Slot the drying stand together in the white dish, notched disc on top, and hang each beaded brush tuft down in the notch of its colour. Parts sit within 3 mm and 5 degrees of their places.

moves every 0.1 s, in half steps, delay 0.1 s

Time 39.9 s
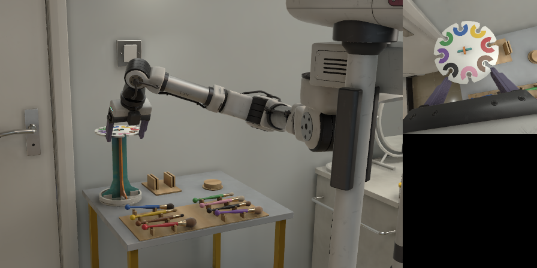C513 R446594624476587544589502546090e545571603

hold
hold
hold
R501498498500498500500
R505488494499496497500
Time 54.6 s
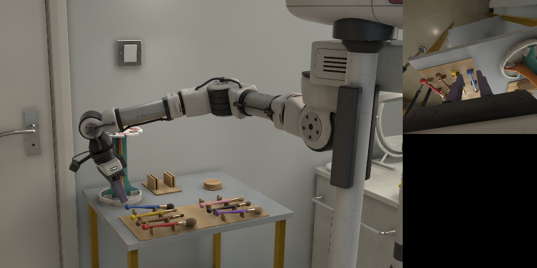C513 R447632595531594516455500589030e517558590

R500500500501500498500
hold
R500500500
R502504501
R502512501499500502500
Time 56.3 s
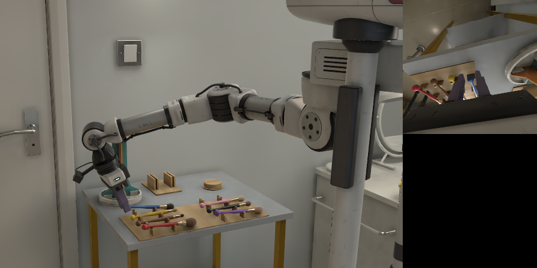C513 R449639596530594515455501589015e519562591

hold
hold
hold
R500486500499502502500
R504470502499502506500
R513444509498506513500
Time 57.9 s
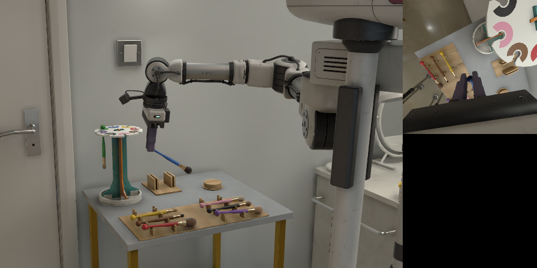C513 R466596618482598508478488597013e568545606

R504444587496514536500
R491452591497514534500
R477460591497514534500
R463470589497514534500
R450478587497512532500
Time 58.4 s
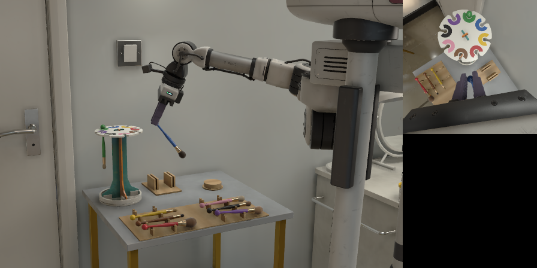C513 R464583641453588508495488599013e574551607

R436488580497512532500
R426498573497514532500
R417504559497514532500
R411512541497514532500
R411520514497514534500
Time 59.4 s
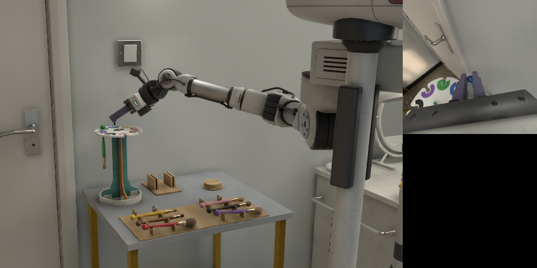C513 R429586657416552518521499598013e558571606

R500504491
hold
hold
hold
R502498496
R504500493
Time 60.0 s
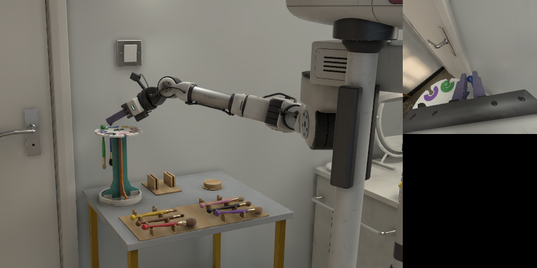C513 R429587656415549519522501598013e559572606

R506500487
R509502482
R511500478
R511502478
R508502484
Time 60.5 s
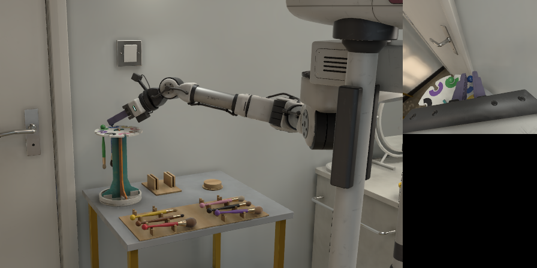C513 R431587652415549519522501598013e564572606

R506504487
R504504493
hold
hold
R500500500500500500512
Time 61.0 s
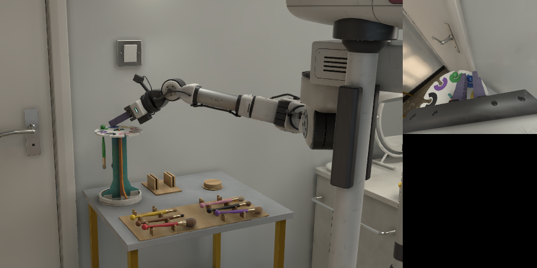C513 R432588649415549519522501598013e565573606

hold
hold
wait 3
R500498500
R508490497501498494500
R517478493500496487505
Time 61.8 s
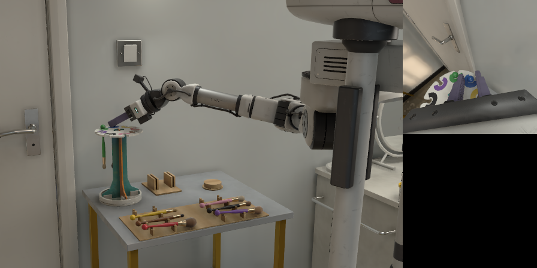C513 R432588649415549519522501598025e565572606

R528462476503492477500
R535452457504490469500
R540454437504488464500
R540464424502488463500
R536480413502488463500
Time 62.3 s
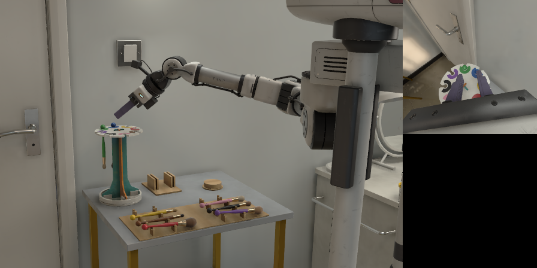C513 R440577639428568514513493599030e568555607

R533496407504486464500
R527512404505486462500
R521524408503488462500
R516538414503488462500
R512550421502488463500
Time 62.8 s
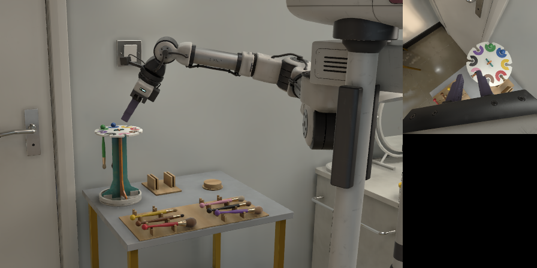C513 R448579615453588511498487599030e563542605

R510560429502486463500
R507566436504486464500e442500491
R503574444504488464500
R501580449504488464500
R500582455502488463500
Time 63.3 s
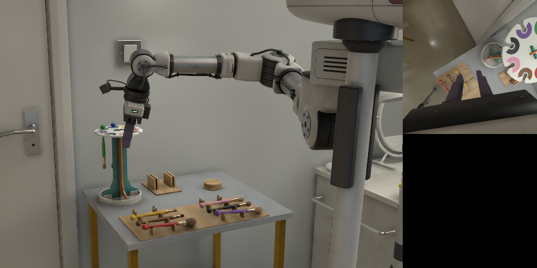C513 R450597597483598510482487598030e547542603

R500584460503488462500
R502586465505488462500
R502586470504488464500
R502584474504488464500
R503582477504488464500
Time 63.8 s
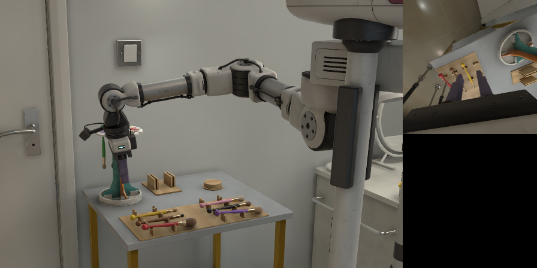C513 R450619588515598514468492594030e527549595

R503574481504486464500
R504562488503488466500
R504542496504490473500
R504522500503492481500
R504508500503496490500
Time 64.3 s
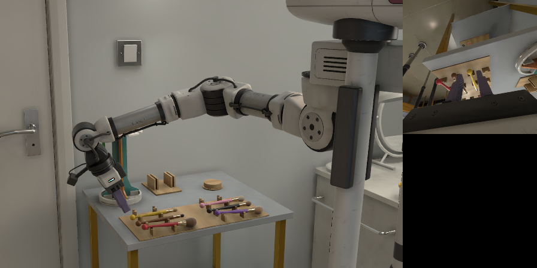C513 R451635584541589520457500590030e512558586

hold
hold
hold
R504508502
R507516504
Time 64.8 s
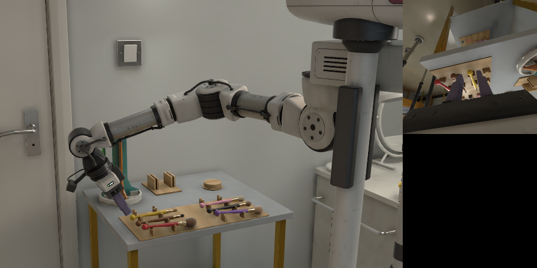C513 R451636584543588521456500590030e511559586

R513526506499500497500
R514530507
R513526506
R507516504
R504506502
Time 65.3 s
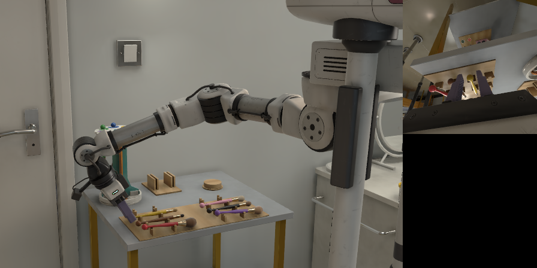C513 R454642586544588521456501590030e513562587

hold
hold
R500500500500500500470
hold
hold
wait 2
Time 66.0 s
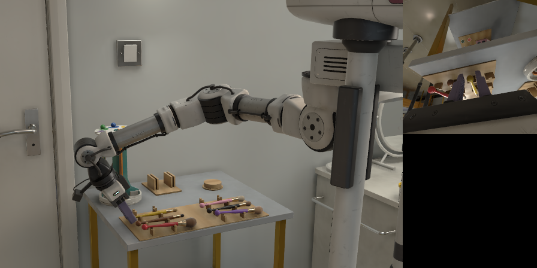C513 R454643586544588521456501590015e513562587

hold
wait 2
R500488500501500503500
R501472503499502506500
R506448514498506517500
R513430529497508525500
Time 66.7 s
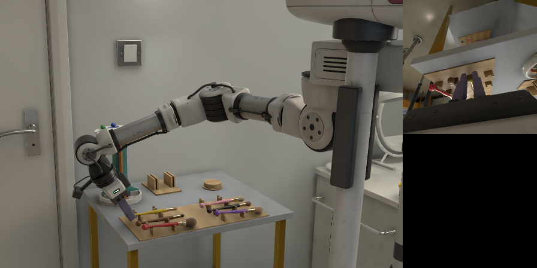C513 R454639586541589520457500590014e517558590

R518420540496510531500
R520418546495512533500
R522418551494512535500
R523420554494512535500e603468535
R524422554494512535500e602474528
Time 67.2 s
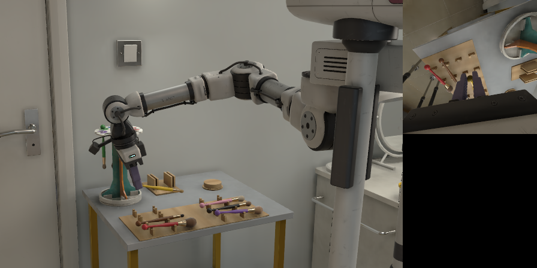C513 R459618598514598514467491594014e542545602

R524422556497512534500e597480521
R522424560497512534500
R520428563495512533500
R517432569494512535500
R514438571496512536500
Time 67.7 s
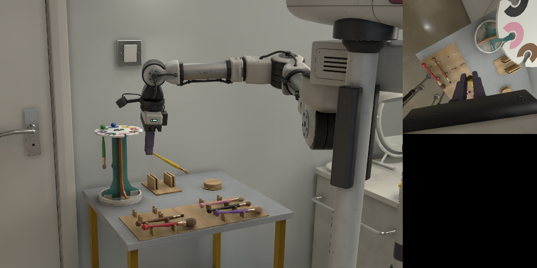C513 R465597614484598510481487597013e566542606

R509444576496512536500
R500450580497512534500
R489460586497512534500
R479470588497512534500
R469480590496514536500
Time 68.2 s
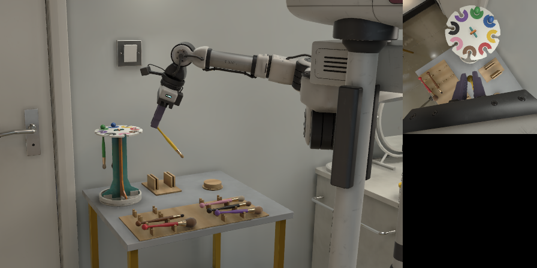C513 R465584635455589509496488599013e577548606

R462488586498514537500
R456496576498512535500
R452504566498512535500
R449510549498512535500
R449518531498512537500
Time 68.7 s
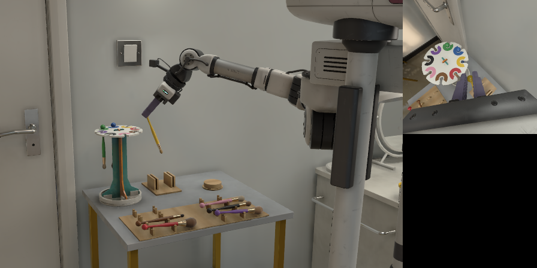C513 R455582655431571513511492599013e573560607

R451522514496512536500
R457522501497512532500
R472516493499510524500
R487510491499506515500
R496504494
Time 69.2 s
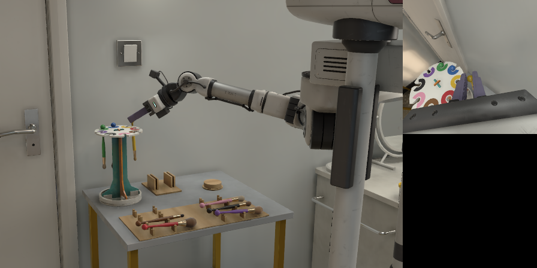C513 R445587658416551519522499598013e574573606

R498502495499500502500
hold
R500500500
R500500500
R499500497
R497500492
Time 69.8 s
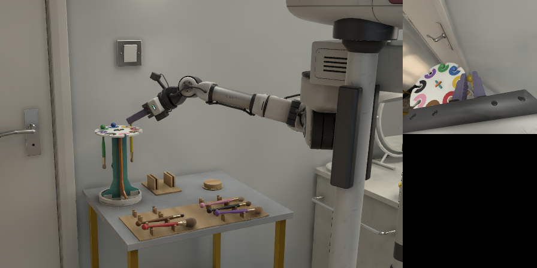C513 R444587657415549520522500597013e574573606

R495502487
R494502481
R493502479
R493500479
R494502481
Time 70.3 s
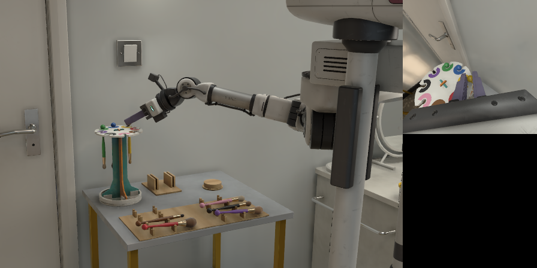C513 R443587653415549520522500597013e575573606

R496502485
R497504492
hold
hold
hold
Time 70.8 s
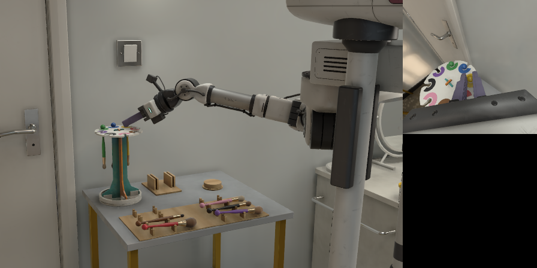C513 R442588650415549520522500597013e575573606

R500500500502500501512
hold
hold
hold
hold
hold
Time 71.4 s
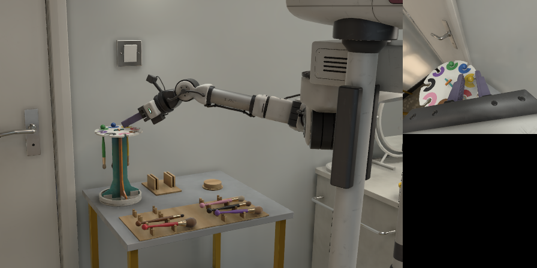C513 R442588650415549520522499597025e575573606

R503500499499500497500
R508490497501498494500
R519478494502496487505
R537466485503492477500
R554460473503488468500
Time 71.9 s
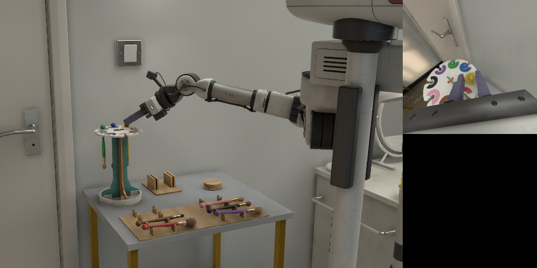C513 R446584648419556518519496598025e577567607

R563464462504488464500
R563476458505488462500
R558494459503488462500
R551508460503488462500
R545522464502486463500
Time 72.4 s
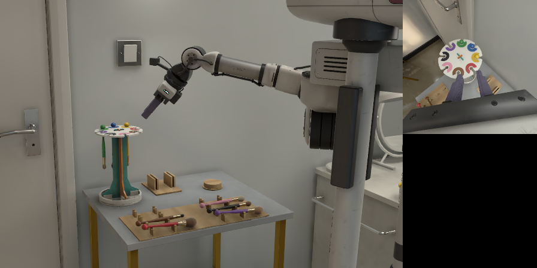C513 R461580638440579513506488599030e581551606

R542534465502486463500
R539544466503488462500
R539552466505488462500
R539560461504488464500
R542568460502488463500
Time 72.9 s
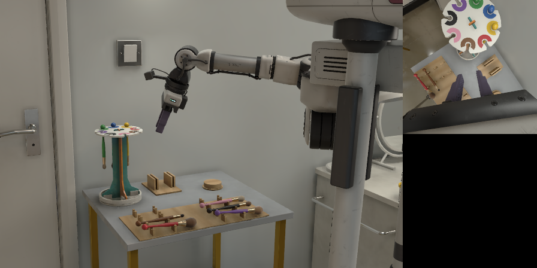C513 R472592629468594511489485598030e579544606

R545574462502488463500
R547578463505488462500
R546578460505488462500
R546576460502488463500
R546574465502488463500
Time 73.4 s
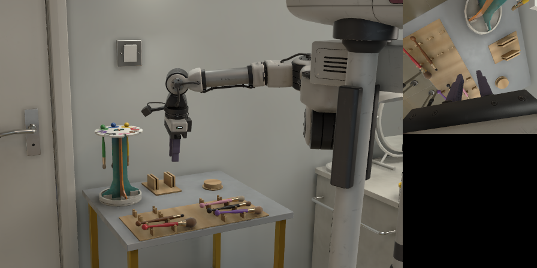C513 R484612618500599513474487596030e574544606

R546572465504486464500
R545570467505488462500
R543568468505488462500
R536560473502488463500
R532550480503488466500
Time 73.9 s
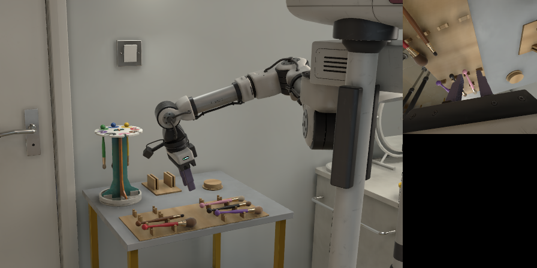C513 R495630610531593519460495591030e562547606

R522534491503490472500
R513520497503494479500
R504510500501496489500
hold
R500500500500500500500
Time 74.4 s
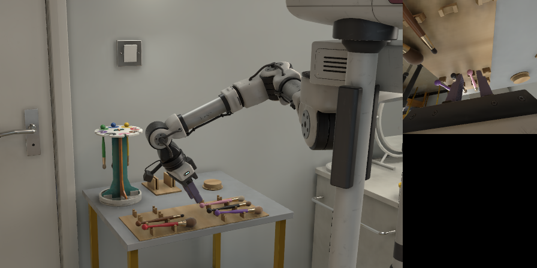C513 R499636609544587522454500589030e555549605

hold
hold
R502506501
R505516503499502502500
R511526505
R514530507e513524504
